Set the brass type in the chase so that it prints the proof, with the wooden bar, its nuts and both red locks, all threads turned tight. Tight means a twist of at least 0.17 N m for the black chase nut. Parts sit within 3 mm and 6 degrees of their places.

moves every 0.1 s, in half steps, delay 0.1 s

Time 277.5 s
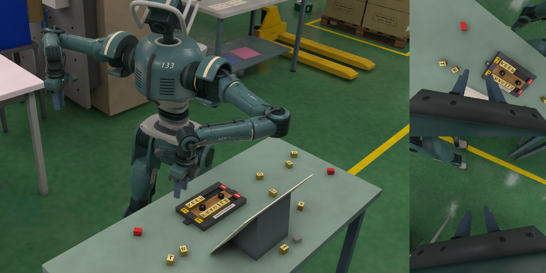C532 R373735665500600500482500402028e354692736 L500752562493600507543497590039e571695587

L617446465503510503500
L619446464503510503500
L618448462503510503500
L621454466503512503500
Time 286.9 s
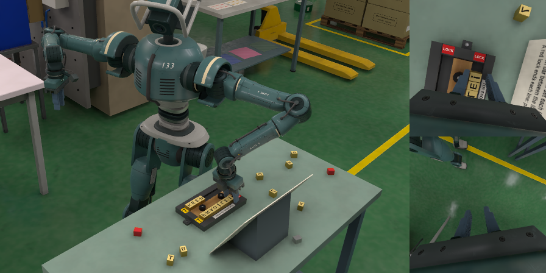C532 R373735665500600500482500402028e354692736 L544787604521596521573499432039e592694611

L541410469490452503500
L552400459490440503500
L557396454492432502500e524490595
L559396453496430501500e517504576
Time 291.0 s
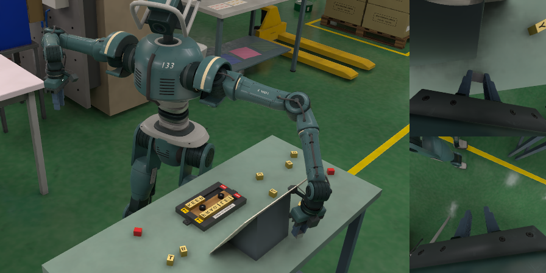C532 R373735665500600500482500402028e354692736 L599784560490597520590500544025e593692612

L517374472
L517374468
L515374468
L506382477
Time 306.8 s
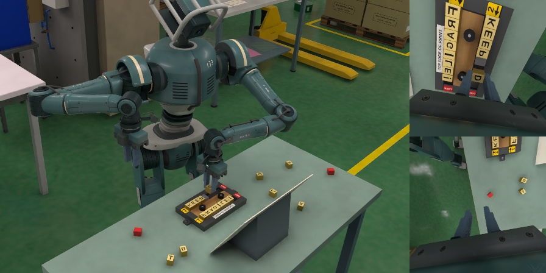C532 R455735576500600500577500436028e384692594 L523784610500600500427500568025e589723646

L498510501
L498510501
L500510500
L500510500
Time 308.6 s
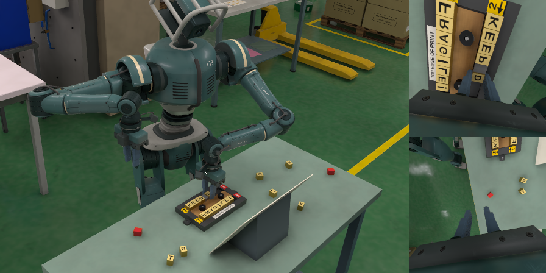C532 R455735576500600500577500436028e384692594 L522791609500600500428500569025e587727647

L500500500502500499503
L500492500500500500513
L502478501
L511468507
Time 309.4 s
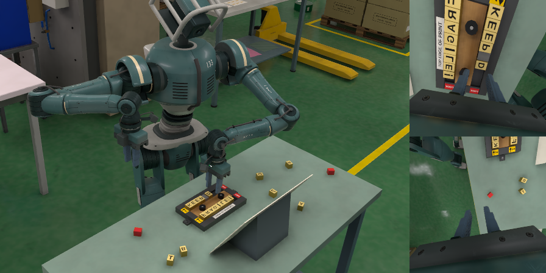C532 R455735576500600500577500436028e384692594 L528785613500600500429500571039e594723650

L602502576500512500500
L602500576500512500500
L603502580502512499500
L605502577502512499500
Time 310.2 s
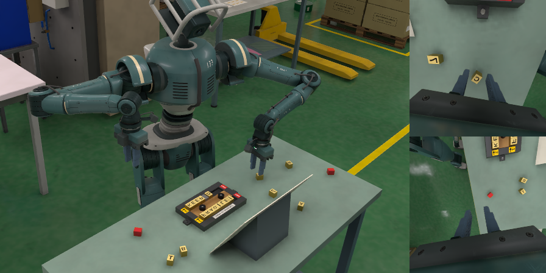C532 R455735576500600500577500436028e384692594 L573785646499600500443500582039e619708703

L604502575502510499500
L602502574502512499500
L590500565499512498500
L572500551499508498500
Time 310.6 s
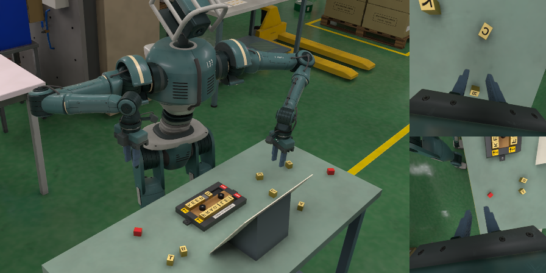C532 R455735576500600500577500436028e384692594 L596785663500600500450500587039e615698729

L548500536500506500500
L527500519
L513500509
L506500505
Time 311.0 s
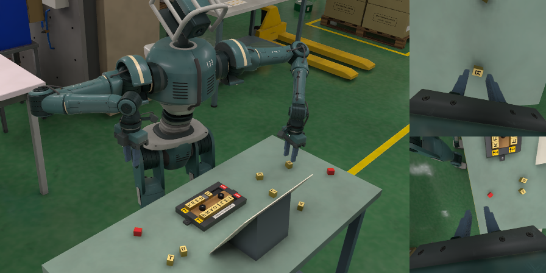C532 R455735576500600500577500436028e384692594 L608785672500600500454500589039e611694738

hold
hold
L500518500500502500500
L501536502500504500500
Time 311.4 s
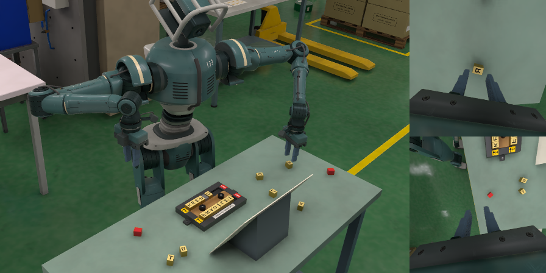C532 R455735576500600500577500436028e384692594 L609785672500600500454500589039e611694739

L501540502
L500532500500502500478
L500518500
hold
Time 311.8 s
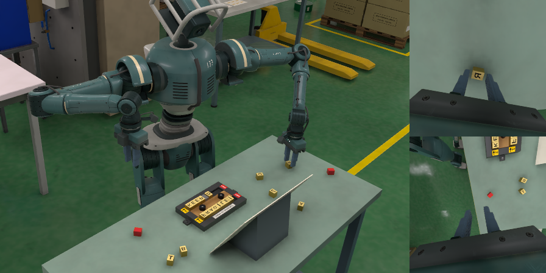C532 R455735576500600500577500436028e384692594 L609793673500600500456500590033e612696735

hold
L500498500
L500484500
L499464498
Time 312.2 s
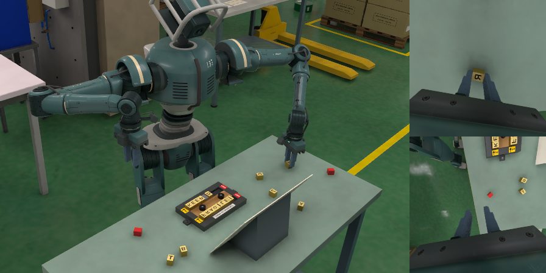C532 R455735576500600500577500436028e384692594 L609794673500600500456500590025e613696735

L492448494
L479442485500498500500
L455458468500494500500
L429482450502490499500
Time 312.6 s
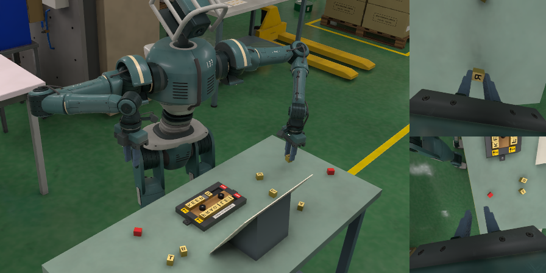C532 R455735576500600500577500436028e384692594 L607783671500600500456500590025e611694738

L410496435502488499500e537528420
L401500427501488502500
L398498426500488500500
L397500427500486500500
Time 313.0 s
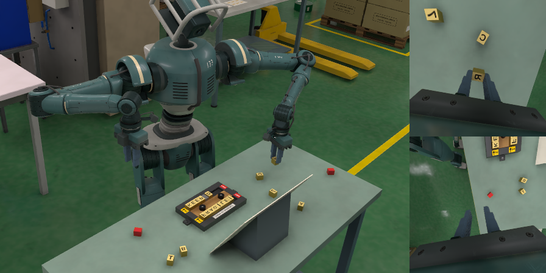C532 R455735576500600500577500436028e384692594 L588781658500600500448500586025e618700722

L397500427501486502500e503542363
L397500427501486502500e490540361
L398500424498486501500e473540362
L398500426498488501500
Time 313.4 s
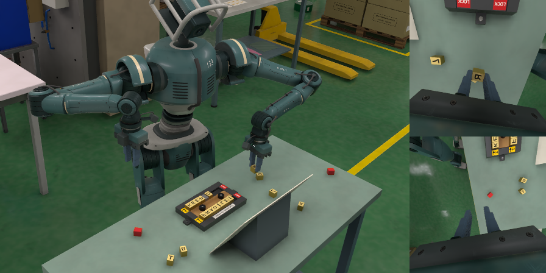C532 R455735576500600500577500436028e384692594 L565781641500600501440500580025e618709692

L397498427500488500500
L397498427500486500500
L402500431501488502500
L413502439499490502500
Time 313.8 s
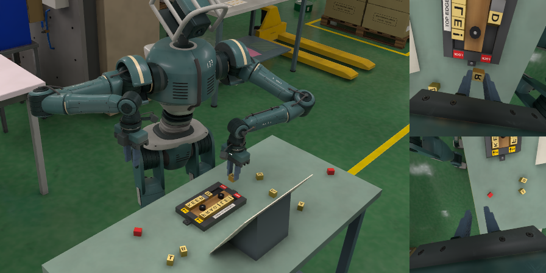C532 R455735576500600500577500436028e384692594 L543781625501600500432500573025e606718663

L436506453498492501500
L457510469
L479518485498498501500
L494524495e493506498
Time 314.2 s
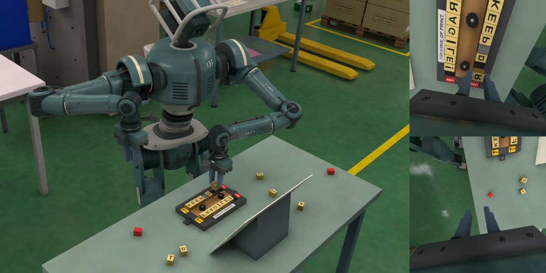C532 R455735576500600500577500436028e384692594 L528783614500600500428500569025e594722650

L500518500
L500508500500500500500
hold
L502500499
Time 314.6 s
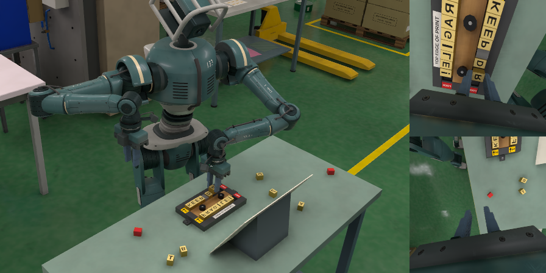C532 R455735576500600500577500436028e384692594 L527786613500600500427500569025e592723649

hold
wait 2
L500502500
L501506502
L500508500
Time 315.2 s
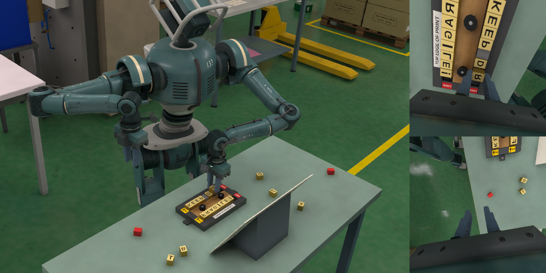C532 R455735576500600500577500436028e384692594 L527787613500600500427500569025e593723649

L499510498
L497510497
L497508497
L496510495
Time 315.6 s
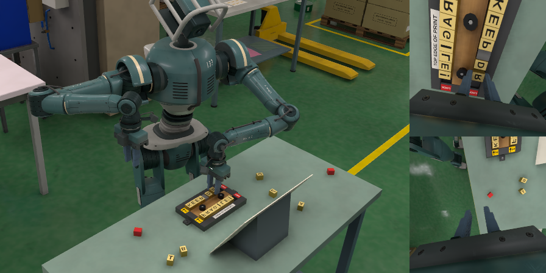C532 R455735576500600500577500436028e384692594 L527789613501600500427501569025e592724650

L499500498500500500500
L497500497
hold
hold
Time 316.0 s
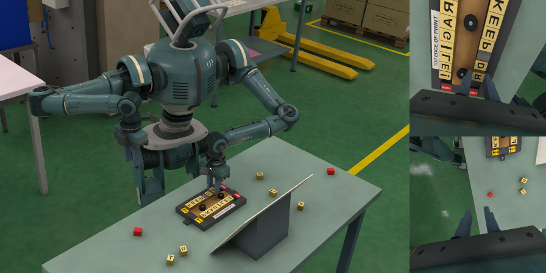C532 R455735576500600500577500436028e384692594 L527789613501600500427501569025e592724649

hold
hold
L498486499501502502500
L498474499
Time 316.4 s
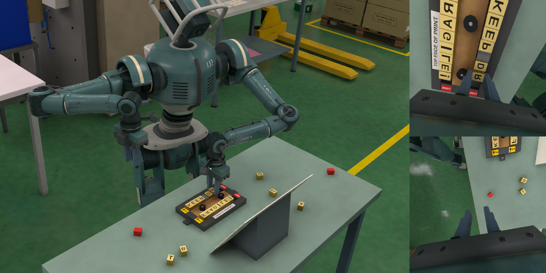C532 R455735576500600500577500436028e384692594 L526788613501600500427501569025e591724649

L502474501
L505480503
L503488503
hold
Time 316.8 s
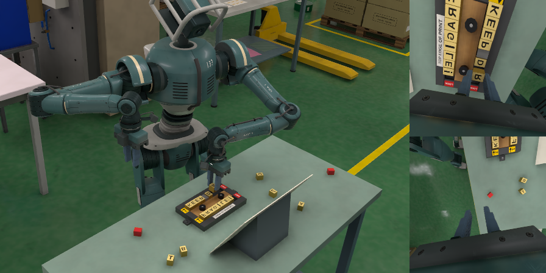C532 R455735576500600500577500436028e384692594 L527783613500600500428500569025e593722649

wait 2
L499502502
L500506506
L499508504
L499508502
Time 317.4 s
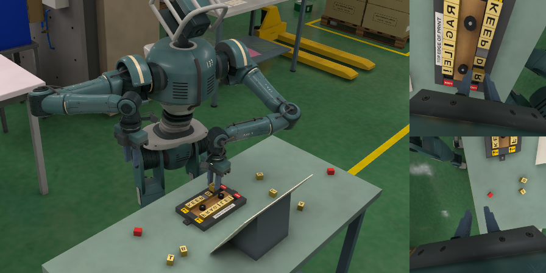C532 R455735576500600500577500436028e384692594 L527784614500600500428500569025e593723649

L500508500
L500508500
L500508500
L499508498
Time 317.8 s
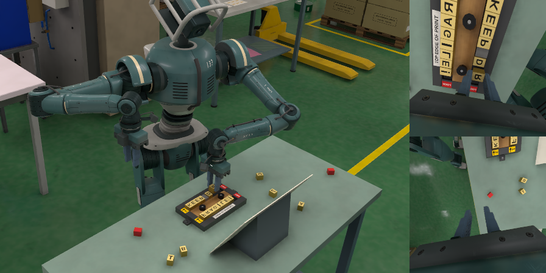C532 R455735576500600500577500436028e384692594 L527786614500600500428500569025e593723650

L499508498
L499510498
L499510496
L499508496
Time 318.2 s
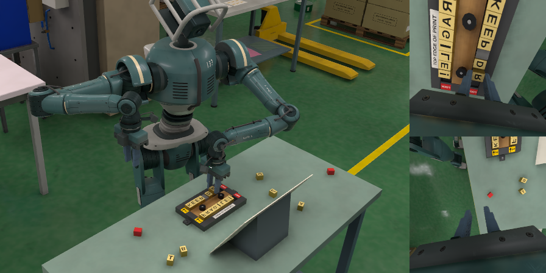C532 R455735576500600500577500436028e384692594 L527788614500600500428500569025e592724650

L497508497
L497508497
L497506497
L499504498
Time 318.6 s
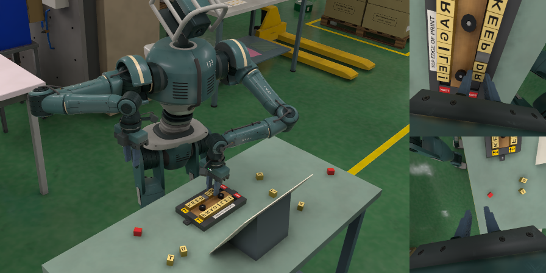C532 R455735576500600500577500436028e384692594 L526790613500600500428500569025e591725649

L500504500
L500506500
L500506500
L500510500
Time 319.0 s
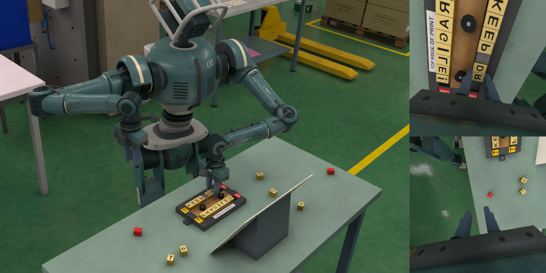C532 R455735576500600500577500436028e384692594 L526791613501600500428501569025e591726649

hold
hold
L500500500500500500500
hold
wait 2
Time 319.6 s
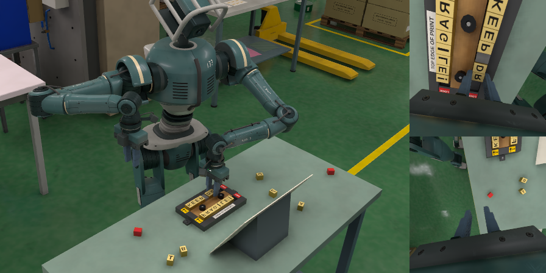C532 R455735576500600500577500436028e384692594 L526791613501600499428501569025e591726649

L500500500500500500510
L500500500500500500503
hold
L503490497
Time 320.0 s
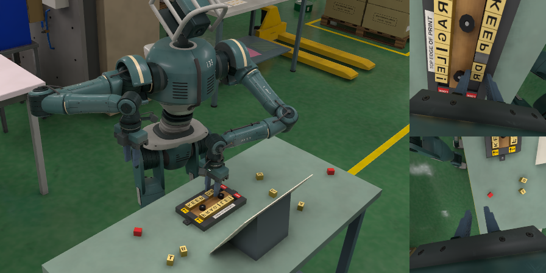C532 R455735576500600500577500436028e384692594 L526791613501600499428501569029e591726649

L502476499502500499511
L515470502502490501500
L535472504501478504500
L566482510504460505500
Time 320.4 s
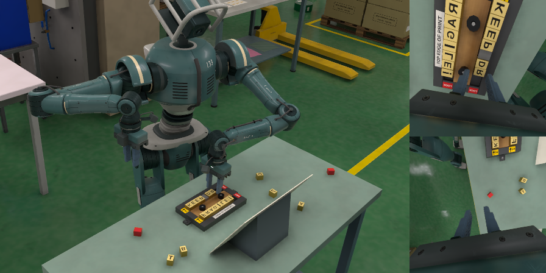C532 R455735576500600500577500436028e384692594 L528786613500600500424499565039e592724650

L598494512506442507500
L618500517507430508500
L626500516509424510500
L628500516513422509500e550480589
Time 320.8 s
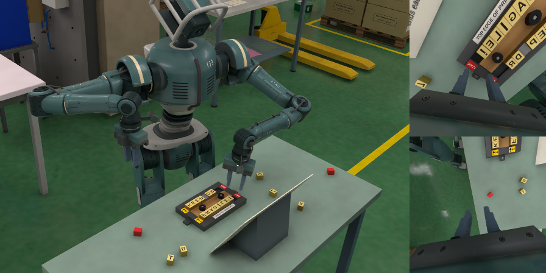C532 R455735576500600500577500436028e384692594 L550784616493600503403493525039e605723665

L630500515514422506500e539478580
L628500509514422506500e528478567
L628500503516422506500
L626500481520422504500
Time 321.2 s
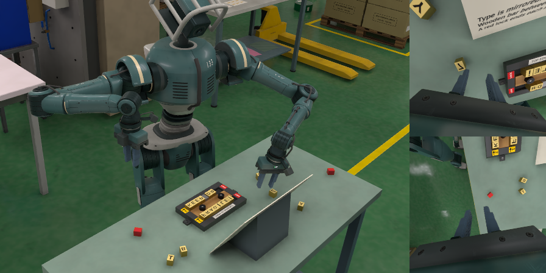C532 R455735576500600500577500436028e384691594 L579784619484598507408487464039e614718683

L619500458522420504500
L602498442520428502500
L586500439519438501500
L560504451515456500500
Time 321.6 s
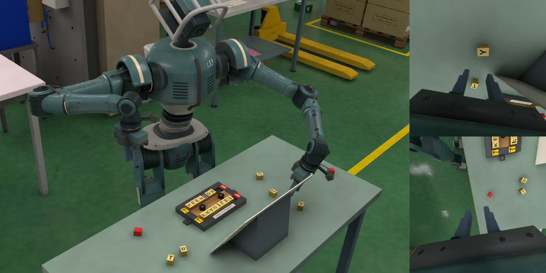C532 R455735576500600500577500436028e384691594 L604784610476596511443495418039e614717680

L534506469508474500500
L516506483504488499500
L506502492502496499500
L503502497
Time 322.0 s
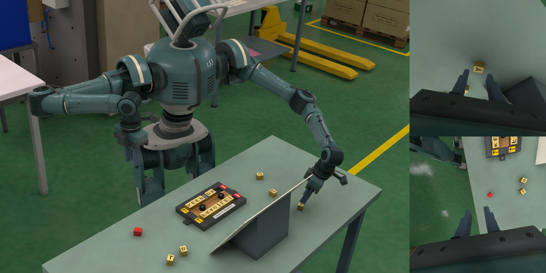C532 R455735576500600500577500436028e384691594 L611785604473596512459500409039e610717669

hold
L499500498499500498500
hold
hold
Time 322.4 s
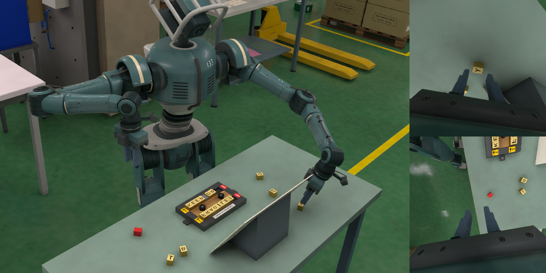C532 R455735576500600500577500436028e384691594 L611785603473596512460500409039e609717669

L494512502
L489528503500502500500
L487536504
L489534503500500500477
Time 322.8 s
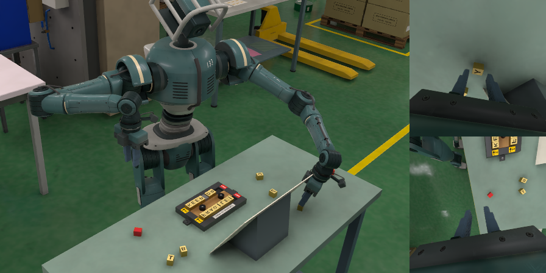C532 R455735576500600500577500436028e384691594 L610789604474596512459500409039e609719669

L494522502
L498510501
hold
hold
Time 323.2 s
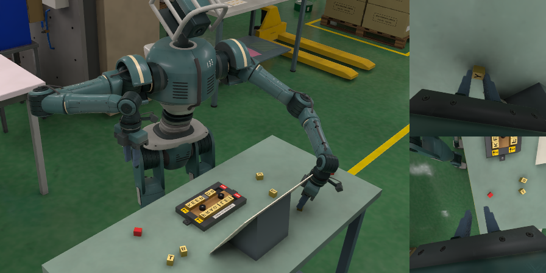C532 R455735576500600500577500436028e384691594 L609793604474596512459500409026e608721669

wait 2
L500486500e507488502
L501468502
L503450510498506501500
L505440524498514499500
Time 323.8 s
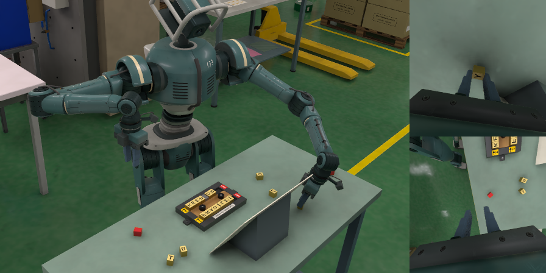C532 R455735576500600500577500436028e384692594 L609789604474596512459500409025e609719670

L511454551495526497500
L515478577493540496500
L497496580492552494500
L470500566492560494500
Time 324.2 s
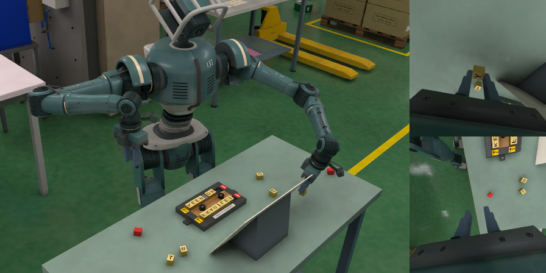C532 R455735576500600500577500436028e384692594 L611780615478597513442498419025e615714682

L430500538494564493500e507492523
L395500511496568493500e498498486
L375500494498570494500
L369500489501570496500
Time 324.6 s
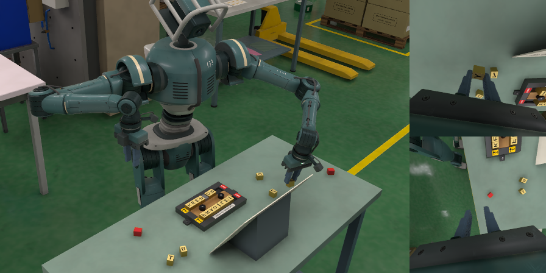C532 R455735576500600500577500436028e384691594 L597780624491598515410498456025e617713688

L371500489503568495500
L371500489503568497500
L371500489506568498500e452512402
L371498489508566498500
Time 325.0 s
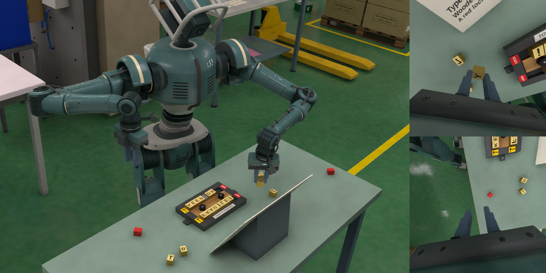C532 R455735576500600500577500436028e384691594 L568781621504598518400502508025e610718672

L376498489510564497500
L384500489510560497500
L407502490510548497500
L434506495508536500500
